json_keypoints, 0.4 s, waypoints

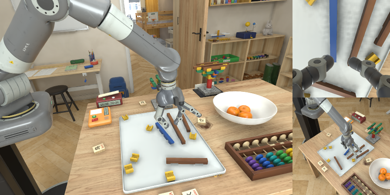R 626 -214 104, 6 0 -100, 99 -9 6, 24, tips 0 -25 176, 30 125 157, 0 23 178, -30 124 157. Base. Camera 276 -743 552, 37 81 -45, 89 -44 -7
{"arm": {"points": [618.7, -214.2, 223.5, 604.2, -212.2, 102.3, 648.3, -216.4, 105.1], "thumb": [0.0, -24.9, 175.7], "index": [30.3, 124.7, 157.0], "middle": [0.0, 22.8, 178.0], "ring": [-30.3, 124.4, 157.1]}, "base": [0.0, 0.0, 0.000]}

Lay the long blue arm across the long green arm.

{"arm": {"points": [600.5, -243.6, 180.0, 585.3, -241.9, 58.9, 629.6, -245.3, 61.4], "thumb": [0.0, -25.0, 175.6], "index": [30.3, 124.7, 157.2], "middle": [0.0, 22.9, 177.9], "ring": [-30.3, 124.7, 156.8]}, "base": [0.1, 0.0, 0.000]}
